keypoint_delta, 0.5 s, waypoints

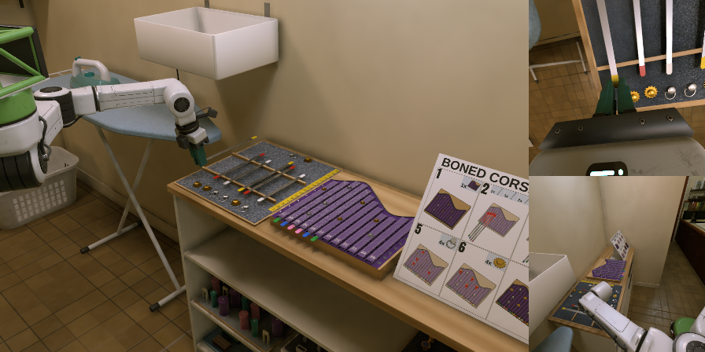R -220 685 1360, 17 97 18, 73 0 -69, 10. Base. Camera 752, -1 48 88, 100 3 0

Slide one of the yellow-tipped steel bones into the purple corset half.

R553497331506500493492500506 B500500500
